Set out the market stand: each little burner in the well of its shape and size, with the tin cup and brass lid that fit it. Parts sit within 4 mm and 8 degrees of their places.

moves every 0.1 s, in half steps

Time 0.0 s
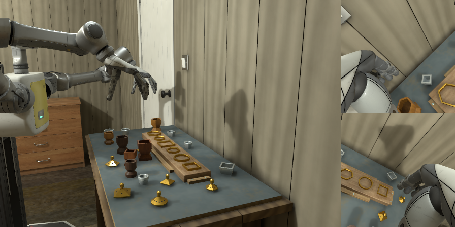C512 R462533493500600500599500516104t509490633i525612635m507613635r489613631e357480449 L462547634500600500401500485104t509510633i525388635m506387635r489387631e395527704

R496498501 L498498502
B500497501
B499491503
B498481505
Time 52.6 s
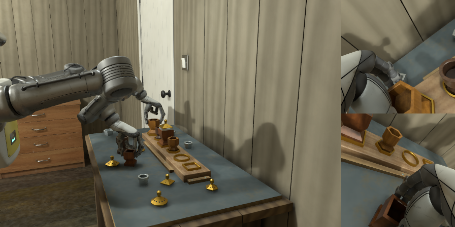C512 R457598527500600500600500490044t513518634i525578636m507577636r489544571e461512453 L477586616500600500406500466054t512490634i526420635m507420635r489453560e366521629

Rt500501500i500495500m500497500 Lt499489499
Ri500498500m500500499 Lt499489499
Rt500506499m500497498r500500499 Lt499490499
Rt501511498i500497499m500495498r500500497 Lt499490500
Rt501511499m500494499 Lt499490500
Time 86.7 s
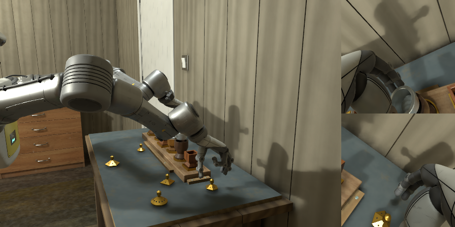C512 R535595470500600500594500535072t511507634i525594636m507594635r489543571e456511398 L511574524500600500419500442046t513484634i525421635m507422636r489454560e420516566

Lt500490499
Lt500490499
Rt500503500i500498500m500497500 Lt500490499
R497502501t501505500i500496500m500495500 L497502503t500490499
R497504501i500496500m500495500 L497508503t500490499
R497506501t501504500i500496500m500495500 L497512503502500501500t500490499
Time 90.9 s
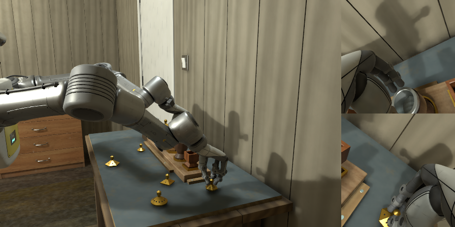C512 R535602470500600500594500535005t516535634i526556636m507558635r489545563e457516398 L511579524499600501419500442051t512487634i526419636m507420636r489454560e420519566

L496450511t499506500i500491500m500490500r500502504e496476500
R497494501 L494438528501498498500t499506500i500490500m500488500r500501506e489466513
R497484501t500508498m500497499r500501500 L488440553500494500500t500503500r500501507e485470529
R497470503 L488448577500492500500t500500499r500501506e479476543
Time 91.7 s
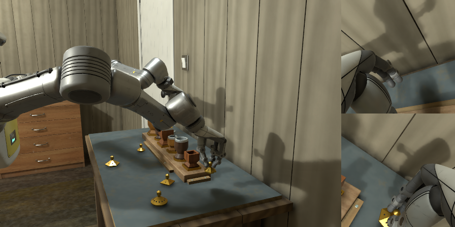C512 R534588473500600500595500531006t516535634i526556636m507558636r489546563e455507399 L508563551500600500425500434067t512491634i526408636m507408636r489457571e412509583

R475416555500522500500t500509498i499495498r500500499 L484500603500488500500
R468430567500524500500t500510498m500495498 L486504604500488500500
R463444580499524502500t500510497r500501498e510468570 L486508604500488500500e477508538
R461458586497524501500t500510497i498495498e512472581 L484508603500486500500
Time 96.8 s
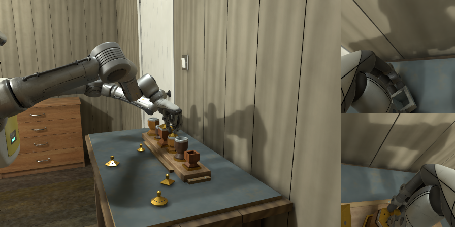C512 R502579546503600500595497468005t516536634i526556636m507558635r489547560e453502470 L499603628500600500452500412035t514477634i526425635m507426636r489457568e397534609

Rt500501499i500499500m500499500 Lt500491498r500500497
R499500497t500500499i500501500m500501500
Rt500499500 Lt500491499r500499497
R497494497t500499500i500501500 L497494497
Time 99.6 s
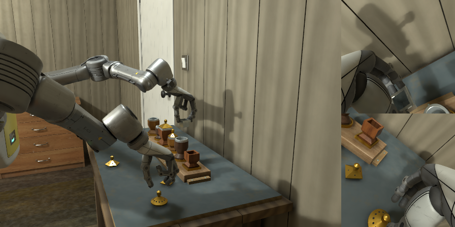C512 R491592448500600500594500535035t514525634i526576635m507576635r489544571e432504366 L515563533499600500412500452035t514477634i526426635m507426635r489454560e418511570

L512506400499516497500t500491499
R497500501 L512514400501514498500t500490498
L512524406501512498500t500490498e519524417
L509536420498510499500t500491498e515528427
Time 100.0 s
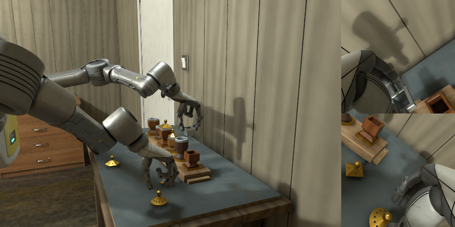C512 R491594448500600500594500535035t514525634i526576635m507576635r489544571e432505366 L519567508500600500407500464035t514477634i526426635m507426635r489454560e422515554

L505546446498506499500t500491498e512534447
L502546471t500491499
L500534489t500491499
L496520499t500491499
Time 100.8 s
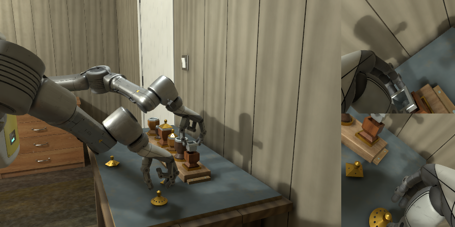C512 R491594448500600500594500535035t514525634i526576635m507576635r489544571e432505366 L520578500500600500406500466035t514477634i526426635m507426635r489454560e424522547

Lt499491499
Lt499491498
R496496505 L496498505t499491498
L495498507t499491498
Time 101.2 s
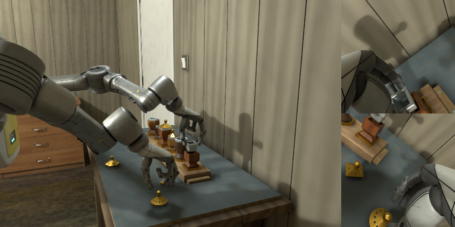C512 R491594448500600500594501535035t514525634i526576635m507576635r489544571e432505366 L520578500500600500406500466035t514477634i525426636m507426635r489454560e424522547

R498498506 Lt499491498
L495498502t499491498
R497498501 Lt499491498
Lt499491499
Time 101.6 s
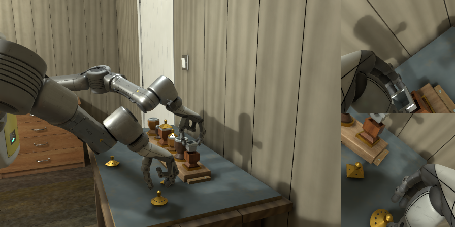C512 R491594449500600500594501535035t514525634i526576635m507576635r489544571e433505366 L520578500500600500406500466035t514477634i525426636m507426635r489454560e424522548

R498500499t500503500i500497500m500498500 L497498503t499491499
R498508499t501505500i500495500m500495500 L497502501500502500500t499491499
R497516501 L498508499t499491498
R497522501t501504500i500495500m500495500 L498512499t499491498
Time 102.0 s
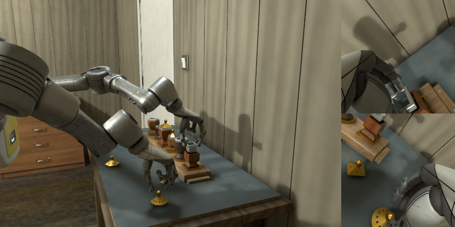C512 R491597449500600500594501535026t515529634i526571635m507571635r489544571e433506367 L520579500500600500406499467035t514477634i525426636m507426635r489454560e424522547

R500524500t501504500i500495500m500495500 L497516501t499491498
R498520499i500495500m500495500 L496516500t499491498
R497514501t501503500i500495500m500495500 L496514500t498491498
R497508501t501504500i500495500m500495500 L496512500t498491499
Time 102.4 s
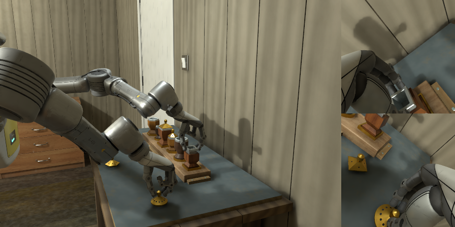C512 R491601448500600500594501535016t516533634i526565635m507565635r489544571e435508367 L520583500500600500406500467035t514477634i525426636m507426635r489454560e424525547

R497502501i500495500m500495500 L495508502t498491499
Rt501504500i500495500m500495500 L495504502t498491499
Rt501504500i500495500m500495500 L497502501t498491498
Rt500502500i499494500m500495500 L497500501t498491498
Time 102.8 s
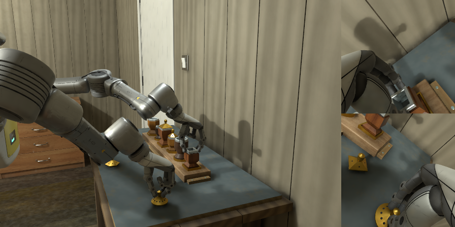C512 R491601448500600500594500535008t516536634i526560636m507560636r489544571e435509367 L520585500500600500406499467035t514477634i525426636m507426635r489454560e424526547

Rt500502499i499498499m500499499 Lt498491498
Rt501507498i499497498m499498498r500500498 Lt498491498
Rt501510497m499498498r500500497 Lt498491498
R497498501t501508498r500500497 Lt498491498
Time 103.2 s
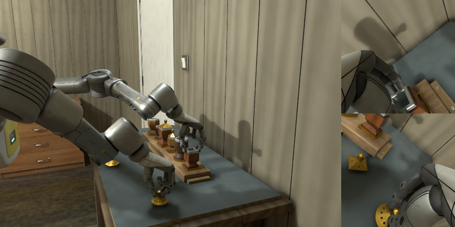C512 R491602448500600500594501535006t516538634i526560636m506559635r489544569e435509367 L520585500500600500406499467035t514477634i525426636m507426635r489454560e424526547

Rt500505499i499496499r500500497 Lt498491499
Rt500505499r500500497 Lt498491499
Rt500505499r500500497 Lt498491499
Rt500505499r500501497 Lt499495499i500502499m500503499
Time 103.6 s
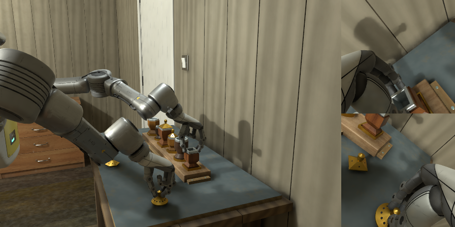C512 R491602448500600500594500535006t516537634i526560636m506559635r489544565e435509367 L520584500500600500406500467035t514477634i525426636m507426635r489454560e424526547

Lt500499500i500501500m500501500
Rt500506498 L497500501t500501500i500499500m500499500
Rt500506498r500501499
Rt500505498 L496494500t500501500i500498500m500499500
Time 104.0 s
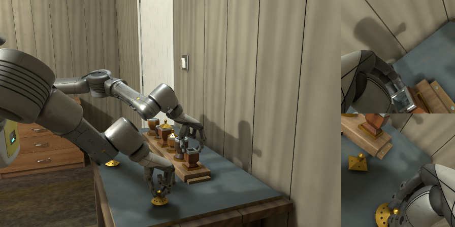C512 R491602448500600500594501535006t516537634i526560636m506559635r489545563e435509367 L520585500500600500406499467038t514479634i525424636m507425635r489454560e424526547

Rt500505499 L495484502m500499500
Rt500505499 L493472506t499504500i500496500m500496500
Rt500506499m501499500 L485458516501498498500t499507500i500491500m500490500r500502504e498472512
Rt500506499 L471452532501494498500i500491500m500490500r500503507
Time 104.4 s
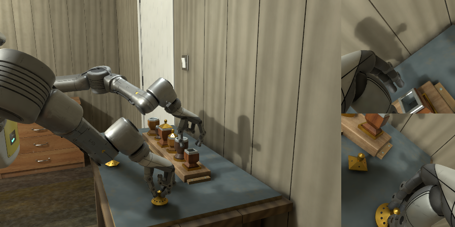C512 R491602448500600500594501535006t516537634i526560636m507559635r489545563e435509367 L518578502501600500406501466050t513484634i526417636m507418635r489455563e424522550

Rt499506498 L452454553500488500500r500502508
R497494503t499505498 L440466569499482502500t500500499r500500506
R497484503t499505498 L434476578499476502500t500499500r500500504e477472577
R499466508t499505498 L431484581499474502500e474474574
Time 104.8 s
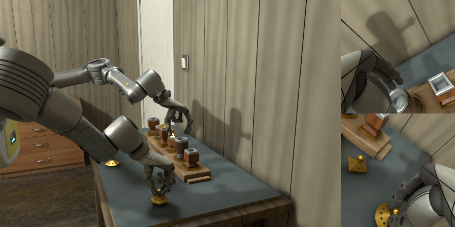C512 R491599449499600500594501535006t516537634i526560636m507559635r489545563e435508367 L506572517501600500412501452055t513485634i526414636m507414635r489457570e419514567

R502446522501498498500t499505498 L428488582501472503500e471478570
R509436544501496498500t499505498 L430490583501472503500e471484566
R516436570500494500500t499506499m499498499 L430492583501472503500e467484565
R522442589500490500500t499507499i499495498m499497499 L430494583499472502500
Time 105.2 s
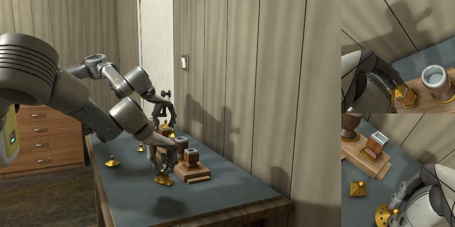C512 R494587460500600500592500539006t516537634i526560636m507559635r489545563e437502372 L491570534501600500424501435055t513485634i526414636m507414635r489457571e412510583

R523450598498488499500t499508498r500500499e547464580 L430498583499472502500
R524456601498490499500t499508498r500501498e547464586 L430502583500472504500
R524458601501490498500t499508497i498495498e541470588 L430510583500472504500
R524458601501488498500t499508497 L431520581501472503500
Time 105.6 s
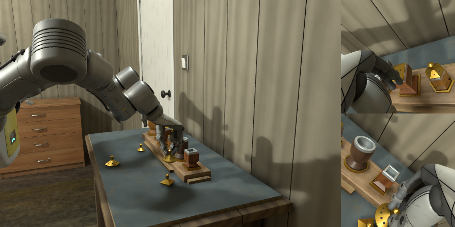C512 R500578482500600500589500546006t516538634i526560636m506559635r489546561e446495390 L477571552501600499439500421055t513485634i526414636m507414635r489457571e403508597

R522458600501488498500t499508497r500500499 L433532575501472503500
R524460601501490498500t499507498 L440546569501472503500
R524460601501490498500t499507498e524480595 L451562556501474503500e480530531
R525462599501488498500t499507498e518482594 L465572542499480502500e490534520
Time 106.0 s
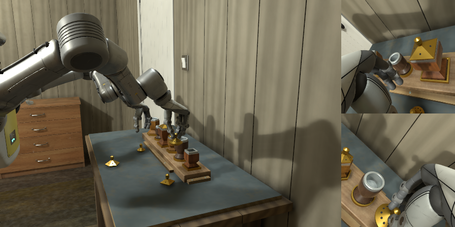C512 R506570504500600500584500554006t516538634i526560635m506559635r489546560e452490409 L465583565500600500455500411055t513485634i526414636m507414635r489457571e396512607

R522466594501490498500t499508498 L477568526500488500500
R519476586500492500500t499508498 L487556512502494501500
R515494568t499508498 L495538502
R511510545503498499500t498507498 L496520499
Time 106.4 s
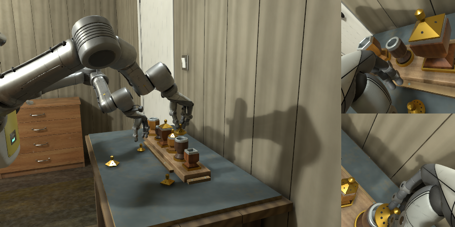C512 R510567521499600499581501558006t516538634i526560635m506559635r489546560e455489426 L463594568500600500459500409055t513485634i526414636m507414635r489457571e395519609

R505518521t498507498 L497506497
R500516506t498507498 L499500497
R498508499t498507498
Rt498507498
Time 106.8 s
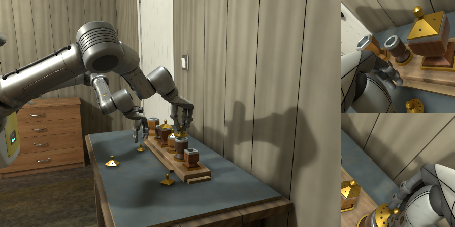C512 R511570523500600500581500558006t516538634i526560635m506559635r489546560e456492429 L463594568500600500459500409055t513485634i526414636m507414635r489457571e396520609

Rt498507498
Rt498507498
Rt498507498
Rt498507498
R498498495t498507498 L499498497
Rt497507498 L500498496
Rt497507498
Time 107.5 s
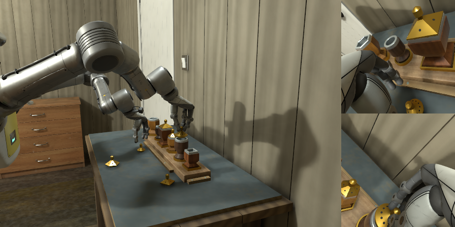C512 R511570523500600500581500558006t516538634i526560635m506559635r489546560e456492429 L463594568500600500459500409055t513485634i526414636m507414635r489457571e396520609

Rt497507498
Rt497508498
Rt497508498 Lt500499500i500501500m500501500
R496502499499500497500t497508497 L498502499t501495500i500505500m500505500
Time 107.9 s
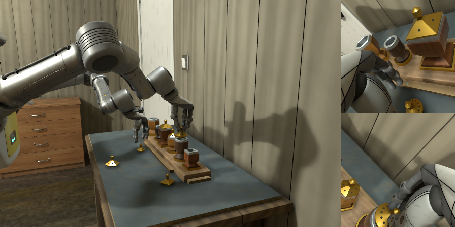C512 R511570523500600500581500558006t516538634i526560635m506559635r489546560e456492429 L464594568500600500459500409054t513484634i526414636m507414635r489457571e396520609

R496504499500500494500t497507497e502502507 L498506499
R498506499t497507497 L498508499t501495500i500506500m500505500
R498508499t497507498 L496508499t501496500i500506500m500505500
R496510499t497507498 L496510499t501496500i500506500m500505500
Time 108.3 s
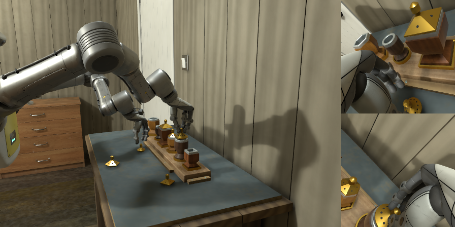C512 R511572523502600500581498558006t516537634i526560635m506558635r489546560e456492429 L463597568500600500459500409040t514478634i526422636m507421635r489457571e396521609

R496506499t496507498 L498512499t501496500i500506500m500505500
R498502499t497508498 L497514501t501496500i500506500m500505500
R498500499t497508498 L497514501t501496500i500506500m500505500
Rt497508498 L498512499t501496500i500506500m500505500
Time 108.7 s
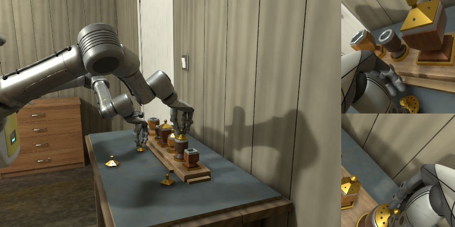C512 R511573523502600500581498558006t516537634i526560635m506558635r489546560e457493429 L463600568500600500459500409028t515473634i526430636m507428635r489457571e397523609

Rt496507498 L498508499t501495500i500506500m500505500
Rt496507498 L498506499t501495500i500506500m500505500
R496498499t496508498 L498508499t501495500i500506500m500505500
Rt497508498 Lt501496500i500507500m500505500
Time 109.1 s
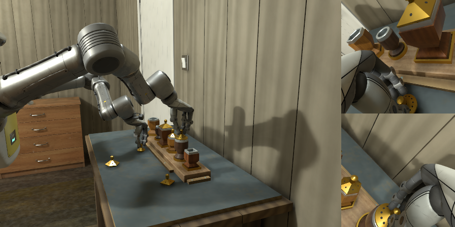C512 R511573523502600500581498558006t516537634i526560635m506558635r489546560e457493429 L463602568500600500459500409016t516468634i526437636m507434636r489457571e397525609

Rt497508498 L498502499t501495500i500507500m500505500
R498498499t496508497 Lt501495500i500507499m500505500
Rt496508497 L496500499t501495500m500505500
Rt496507497 L496500500t500501500i500502500m500506500
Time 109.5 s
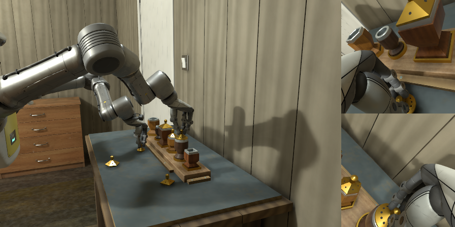C512 R511573523502600500581498558006t516538634i526560635m506559635r489546560e457493429 L463602567500600500459500409006t516464635i526444636m507439636r489457571e397525609

Rt496507498 L497500501t500496498i499502499m500502498
Rt496507498 Lt501491497i499504498m500503497r500499497
Rt497508498 Lt501491498i499502499m500501498r500500497
Rt497508498 Lt501493498r500500497
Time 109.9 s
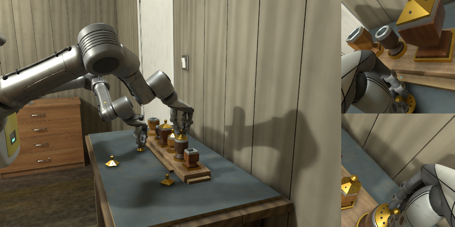C512 R511573523502600500581498558006t516537634i526560635m506558635r489546560e457493429 L463602568500600500459500409005t516463634i526444636m507439635r489456568e397525609

Rt497508498 Lt500494499i499503499r500500497
Rt496508498 Lt500495499m499503499r500500497
Rt496508498
Rt496508497m500497498 Lt500494499r500499498
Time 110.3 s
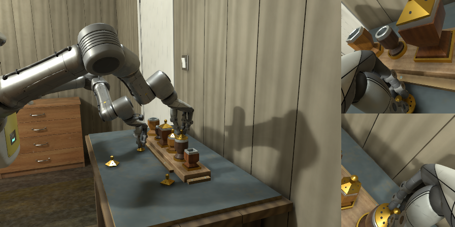C512 R511573523502600500581498558006t516537634i526560635m506559635r489546560e457493429 L463602568500600500459500409005t516463634i526444635m506439635r489456565e397525609

Rt496508497 Lt500493498i499504499m500504498r500499498
Rt497506498i499496499m500498499 Lt500493498
R498500499t499503500i500498500m500499500 L498490499t500493498m500505498r500499498
Rt500500501i500500499m500500501 L498476499t500493498e501484496
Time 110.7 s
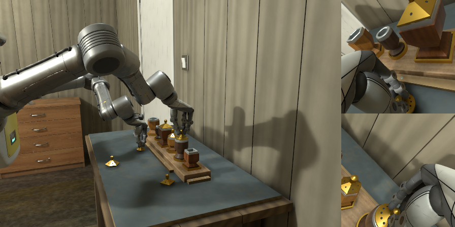C512 R511573523502600500581498558007t516537635i526560636m506559635r489546560e457493429 L463601568500600500459500409004t516463634i526445636m506439635r489455563e397525609

Rt500499500i500501500m500501500 L500452500500506500500t500492498e493468502
L502430505500512500500t500492498r500499499e485458507
R496490499t500499499i500501500m500502499 L513416516500522500500t500492498e472454517
R496480499t500498500i500502500m500503500 L525408529498532499500t500492498e461452524
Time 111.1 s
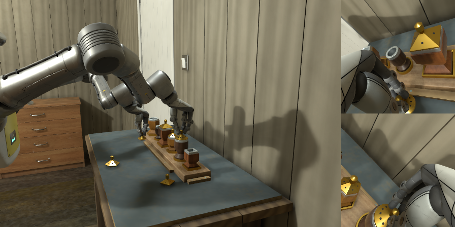C512 R511572523502600500581498558010t516535634i526562636m506560635r489546560e457493429 L466586570500600500447500415004t516462634i526445636m506439635r489454561e393516611

R494468493t499495500i500507499m500507500r500499502 L537418544500536500500t500492498e461464524
R491456484500498500500t499492500i500510500m500511500r500499506 L549432557500538500500t500492498i499504499r500500499e464478523
R487460461500496500500t498490500i500511500m500512500r500497507 L557450564500536500500t500492498e471490519
R479472436500492500500i500508500m500509500r500498507 L559468565501534498500t500492497e482502514
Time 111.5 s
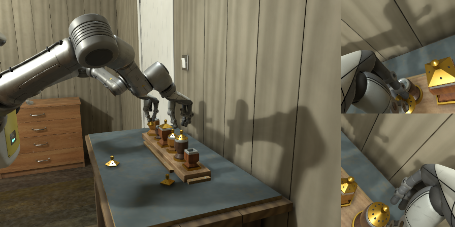C512 R509564517503600500580497560031t515526634i526573635m506573635r489544567e454488424 L477573583499600500426499432004t516462634i526445636m507439635r489454561e385510616

R473490419499488502500t500497500r500499505 L552484556499528497500t500492497e492510510
R470504410499488502500 L541498545499518497500t500492497
R467518406499486502500 L524512528501508498500t499492498m500506498
R469532407499486504500r500500501 L511520511t499492498
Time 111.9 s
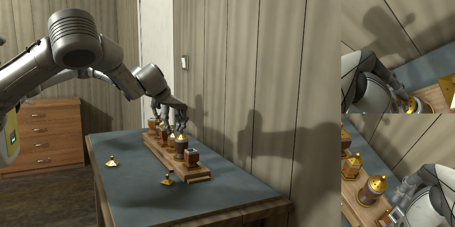C512 R503566500502600501574498567035t514525634i526576635m506576635r489543571e449488404 L485573591499600500419499442004t516462634i526446636m507439636r489454560e384511617

R470548416499486504500e483522432 L502514501t499492498
R473562425499486502500e488530442 Lt499492497
R479572443499486502500e499540459 Lt499492497
R486582458499488504500e509546476 Lt499492497
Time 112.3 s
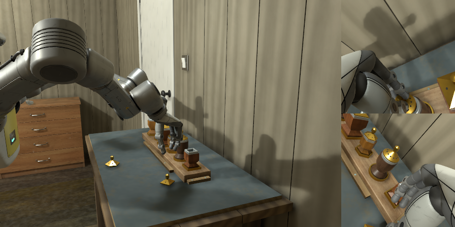C512 R498581483501600500566499575035t514525634i526576635m506576635r489543571e446495390 L485575591500600500419500441004t516463634i526446636m507439636r489454560e384513617

R490576477499492502500e514542490 Lt499492498
R493564489500494500500e517540500 Lt499492498
R495544496 Lt499492498
R496526499 Lt499491498
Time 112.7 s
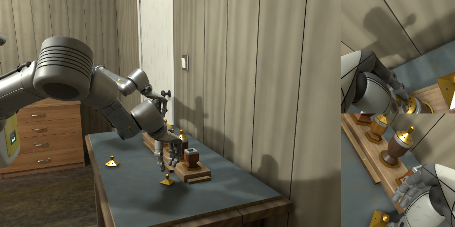C512 R497593481500600500563500577035t514525634i526576635m506576635r489543571e449503388 L485575591500600500419500441004t516463634i526446636m507439636r489454560e384513617

R497512501 Lt499491498
Lt499492497
Lt499492497
Lt499492498
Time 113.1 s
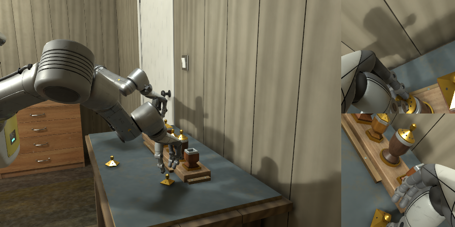C512 R497594481500600500563500577035t514525634i526576635m506576635r489543571e449504388 L485575591500600500419500441004t516463634i526446636m507439636r489454560e384513617

Lt499492498
Lt499492498i499502499
Lt499492498
R497498501 Lt499492498m500506497
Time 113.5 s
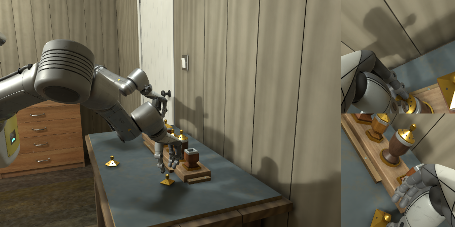C512 R497594481500600500563500577035t514525634i526576635m506576635r489543571e449504388 L485575591500600500419500441004t516462634i526445636m507439636r489454560e384513617

Lt499492498
Lt499492498i499503499
Lt499492497m499505497
Lt498492497
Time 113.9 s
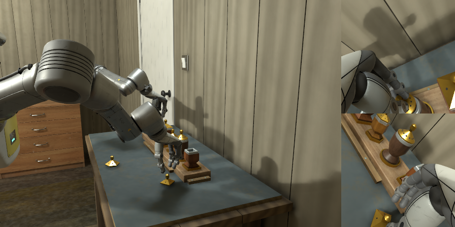C512 R497594481500600500563500577035t514525634i526576635m506576635r489543571e449504388 L485575591500600500419500441004t516462634i526445636m507439636r489454560e384513617

R497500501t501503500i500498500m500498500 L498500499t498492497m500506497
R497508501t501505500i500496500m500495500 L498504499503500499500t498492498
R498518499t501505500i500496500 L498508499505500498500t498492498
R498526499t501505500i500496500m500495500 L498508499504500500500t498492498m499505498
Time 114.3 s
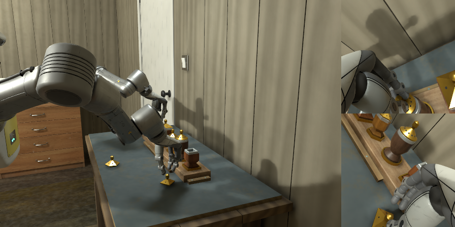C512 R497596481500600500563500577027t515529634i526572635m506572635r489543571e450506388 L485576591500600502419502441004t516463634i526446636m507439635r489454560e384513617

R498526499t501504500i500496500m500495500 L498508499t498492498
R498524499t501504500i500496500m500495500 L497508501t498492498m499506498
R498516499t501504500i500495500m500495500 L496506500t498492498
R496508500t501504500i500495500m500495500 L496504499t498492497m500506497
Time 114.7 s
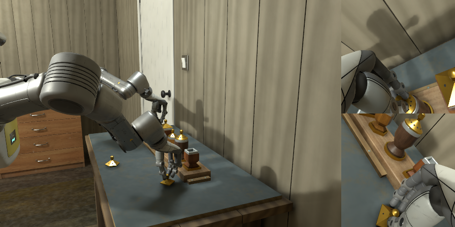C512 R497602481500600500563500577015t516535634i526566635m506565635r489543571e451510388 L485578591500600503419502441004t516462634i526446636m506439636r489454560e385514617

R496502500t501504500i500495500m500495500 Lt498492497
Rt501504500i500495500m500495500 Lt498492497
R498500499t501504500i500495500m500495500 L497498501t498492498
Rt500499500i500495500m501500500 Lt498492498
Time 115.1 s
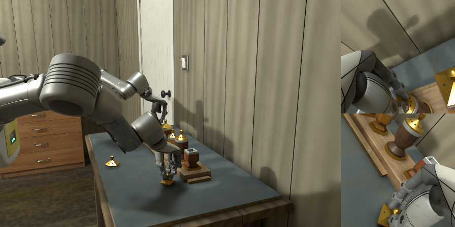C512 R497602481500600500563500577007t516538635i526561636m506560636r489543571e451511388 L485579591500600503419502441004t516463634i526446636m506439635r489454560e385515617

Rt500502499i499499499m500499499 Lt498492498
Rt501507498i499498499m500497498r500500499 Lt497492498
Rt501508498r500500497 Lt497492498
Rt501507498 Lt497492498
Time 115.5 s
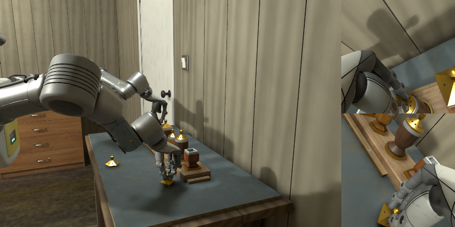C512 R497602481500600500563500577006t517538634i526561636m507560635r489543569e451511388 L485579591500600503419502441004t516463634i526446636m506439635r489454560e385515617

Rt500506499i499497499r500500497 Lt497492497
Rr500500497 Lt497492497i499502499
Rr500500497 Lt497492497
R498494499 Lt498495499i500501500m500503499
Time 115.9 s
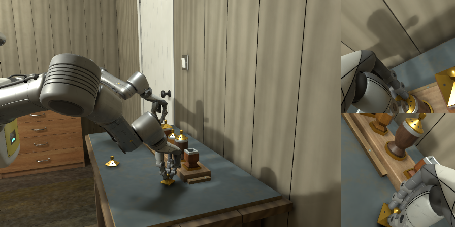C512 R497602481500600500563500577006t516538635i526561636m507560635r489543566e451511388 L485579591500600503419502441004t516463634i525445636m506439635r489454560e385515617

R498484499t500506498r500501498 L498500499t500499500i500501500m500501500
R497466501500502500500 Lt500501500i500500499m500499500
R501442503500510500500 Li500498500
R506426507500518500500t500506498r500501499e491452514 L497496501t500501500i500498500m500499500
